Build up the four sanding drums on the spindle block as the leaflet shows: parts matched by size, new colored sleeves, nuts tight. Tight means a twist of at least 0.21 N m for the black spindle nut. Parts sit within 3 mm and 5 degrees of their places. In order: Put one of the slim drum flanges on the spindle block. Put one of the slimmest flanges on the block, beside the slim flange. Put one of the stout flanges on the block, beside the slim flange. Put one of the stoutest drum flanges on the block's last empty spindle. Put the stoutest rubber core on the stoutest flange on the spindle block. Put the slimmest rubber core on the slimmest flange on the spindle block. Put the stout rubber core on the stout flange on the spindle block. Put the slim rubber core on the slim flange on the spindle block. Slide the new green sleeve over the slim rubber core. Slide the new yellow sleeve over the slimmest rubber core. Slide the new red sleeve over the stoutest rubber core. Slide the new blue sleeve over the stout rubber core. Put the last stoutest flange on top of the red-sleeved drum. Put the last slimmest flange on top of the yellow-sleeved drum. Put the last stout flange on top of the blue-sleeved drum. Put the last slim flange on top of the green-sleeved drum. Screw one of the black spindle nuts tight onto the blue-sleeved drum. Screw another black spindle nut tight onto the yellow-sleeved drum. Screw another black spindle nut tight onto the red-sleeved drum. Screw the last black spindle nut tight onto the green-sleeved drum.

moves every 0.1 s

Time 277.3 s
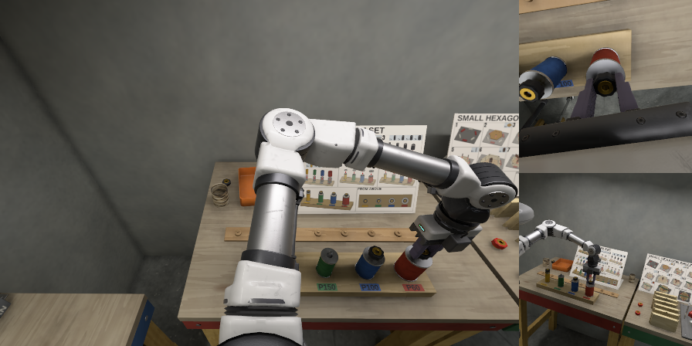C541 R603632317500600500600500498029e514557330 E500541

R500500500500557500500
R500500500499557500500
R500500500499557500500
R500500500500557500500
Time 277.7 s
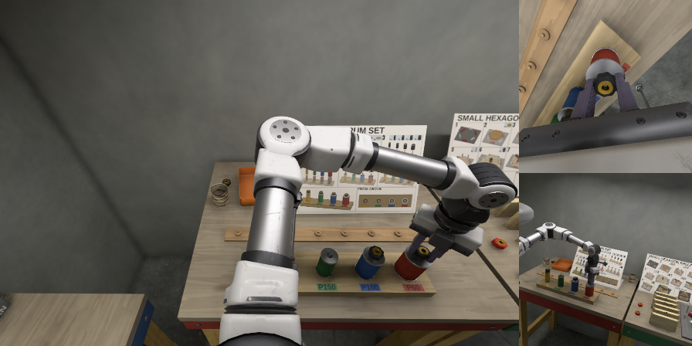C541 R603632317500600500569500428029e513561331 E500541

R500500500499557500500
R500500500499557500500
R500499499500557500500
R500499499499557500500
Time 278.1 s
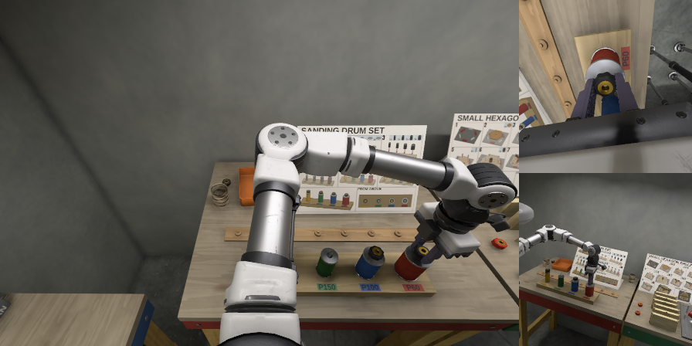C541 R603632317500600501507501400029e513565332 E500541

R500499499499557500500
R500499499499557500500
R500499499499557500500
R500499499499557500500
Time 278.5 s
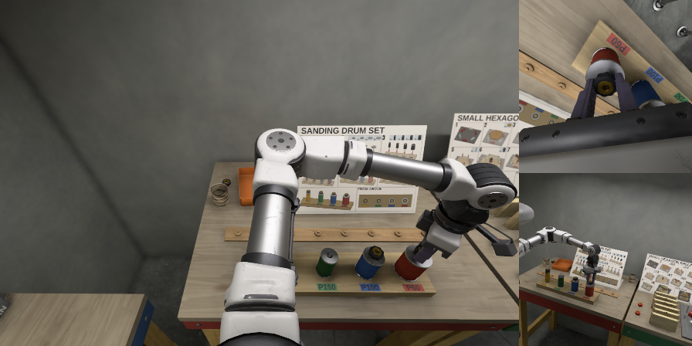C541 R603632317500600501428501431029e513568332 E500541

R500499499499557500500
R500499499499556500500
R500499499499556500500
R500499499499557500500
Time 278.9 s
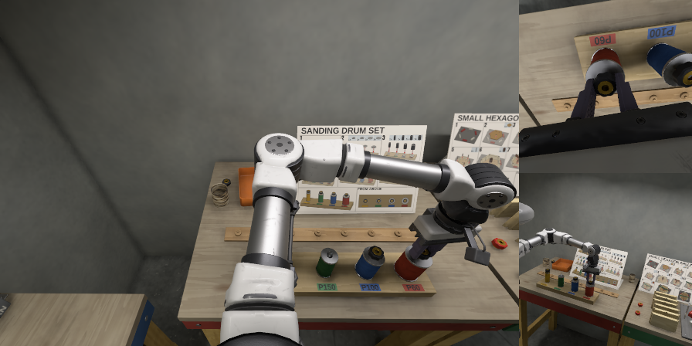C541 R603632317501600501400501502029e513571333 E500541

R500499499499557500500
R500499499499557501500
R500499499499557501500
R500499499499557500500
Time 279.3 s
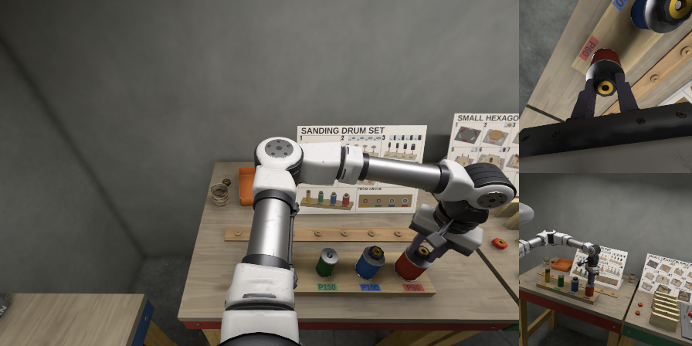C541 R603632317500600500431500572029e513573333 E500541

R500499499500557500500
R500499499500545500500
R500499499499524500500
hold
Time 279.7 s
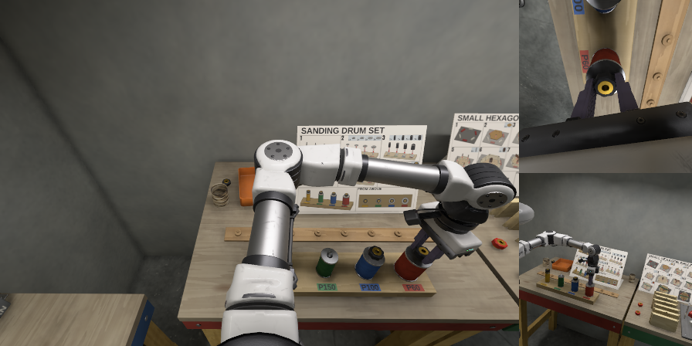C541 R603632317500600500483500599029e513574333 E500541

R500499499500501500500
hold
hold
R500499500500500500513
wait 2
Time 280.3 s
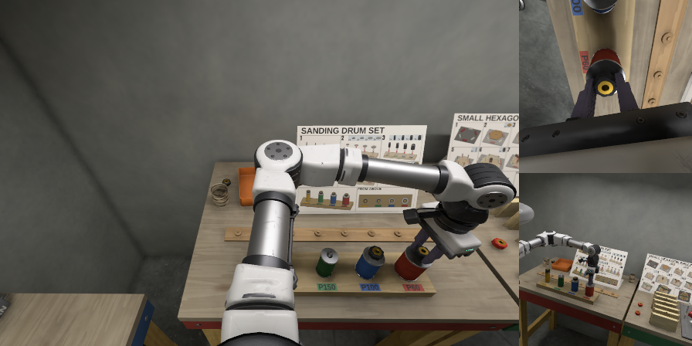C541 R603632317500600500485500599029e513574333 E500541

hold
hold
hold
R499500500500496501500
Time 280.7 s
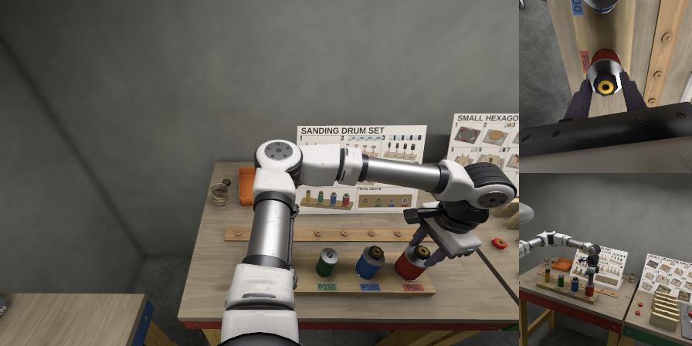C541 R603632317501600500485500599042e513574333 E500541

R499500500500478501500
R500500500500458500500
R500500500500446500500
R500500500500443500500
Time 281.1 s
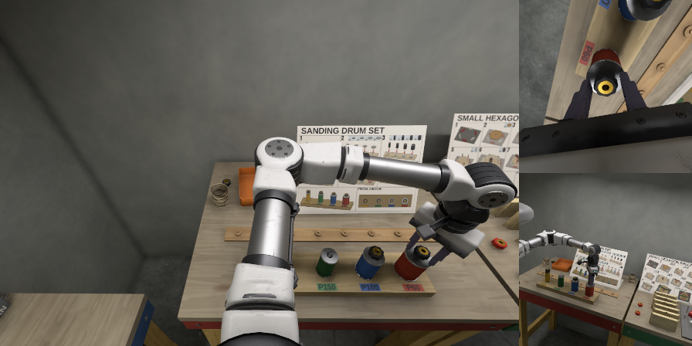C541 R603631317500600500434500575042e513573333 E500541

R500500500500443500500e499498500
R500500500500443500500
R500500500500444500500
R500500500500443500500
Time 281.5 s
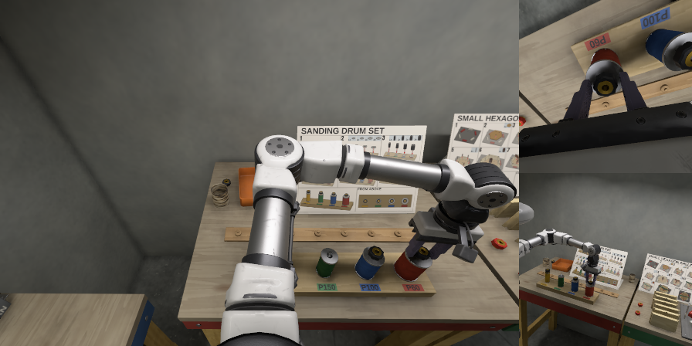C541 R603632317500600500400500506042e513571333 E500541

R500500500500443500500
R500500500500443500500
R500500500500443500500
R500500500500443500500e501495499
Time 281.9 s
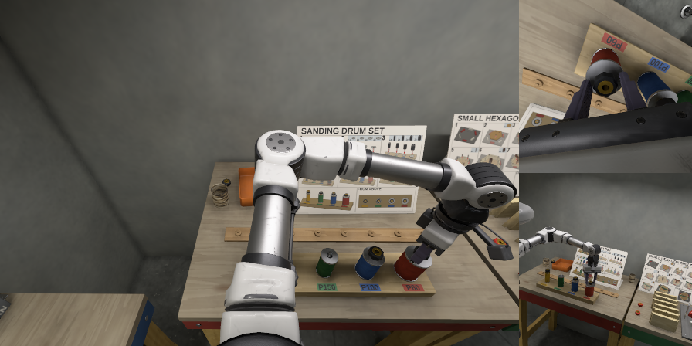C541 R603632317500600500426500433042e513568332 E500541

R500500500500444500500
R500500500500444500500
R500500500500443500500
R500500500500443501500
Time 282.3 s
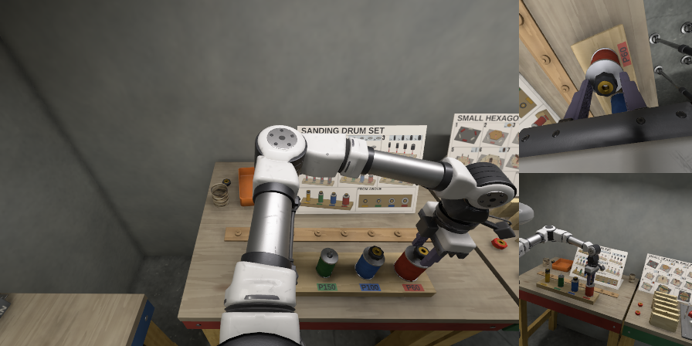C541 R603632317500600500494500400042e513566332 E500541

R500500499500443501500e501494499
R500500500501443500500
R500500500501443500500
R500500500500443500500
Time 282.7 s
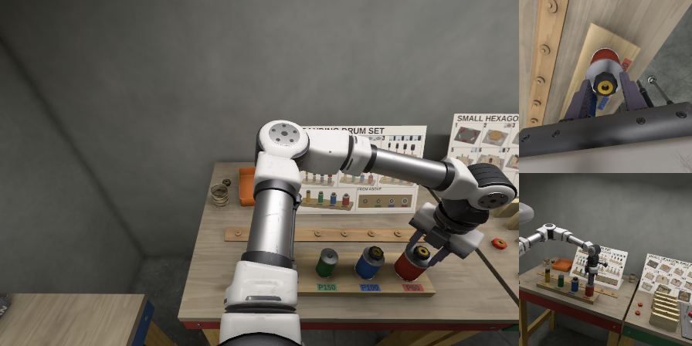C541 R603632317500600500567500426042e513563331 E500541

R500500500500444500500
R500500500500444500500
R500499500500443500500
R500500499500443501500
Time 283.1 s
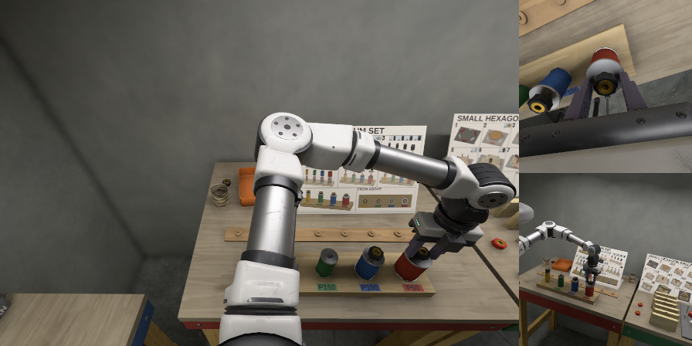C541 R603632317500600500600500494042e513559330 E500541

R500500500500443501500e502491497
R500500500500443500500
R500500500501443500500
R500500500501447500500
